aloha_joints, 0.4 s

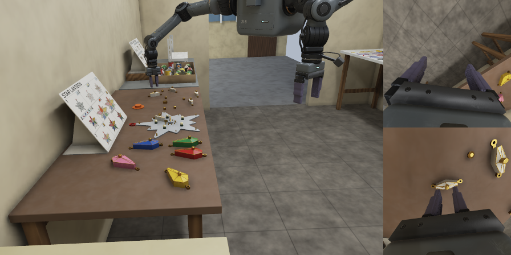R joints 66 84 -106 71 -51 9 4, 306 -683 77, 0 0 -100, -98 22 0, 29. L joints -4 108 -17 129 -62 1 37, 300 450 244, 0 0 -100, 100 0 0, 94. Torso joints 665. Base. Camera 1183 987 545, -53 -75 -39, -81 59 -4
[-0.074, 1.886, -0.297, 2.244, -1.085, 0.022, 0.643, 1.00, 1.157, 1.458, -1.852, 1.243, -0.894, 0.165, 0.070, 0.30, 0.665, 0.000, 0.000, 0.000]

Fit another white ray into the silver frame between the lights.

[-0.073, 1.886, -0.298, 2.244, -1.085, 0.022, 0.643, 1.00, 1.104, 1.412, -1.867, 1.195, -0.829, 0.189, 0.088, 0.30, 0.665, 0.000, 0.000, 0.000]
